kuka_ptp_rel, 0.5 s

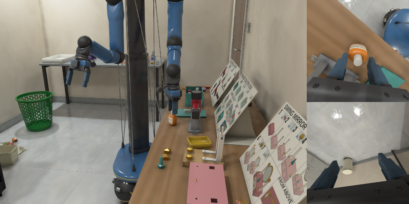R joints 52 -6 123 0 -92 -3, 326 -527 1011, 27 -34 -90, 76 65 -2, 94. L joints -32 32 45 0 -77 112, 527 -60 846, 0 0 -100, -99 17 0, 48. Torso joints 801. Base. Camera 1675 -742 1336, -85 42 -31, 44 90 -1

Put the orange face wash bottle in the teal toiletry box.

L: PTP_REL {A1 0.00, A2 0.16, A3 -0.27, A4 0.00, A5 0.04, A6 0.00}
L: GRIP(7.7)
